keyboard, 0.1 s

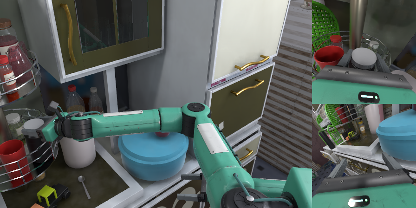R 101 823 732, -97 16 18, 20 16 97, 106. L -429 584 793, -92 21 33, 33 0 94, 67. Camera 898, 0 53 85, 100 0 0

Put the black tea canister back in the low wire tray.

L> z26
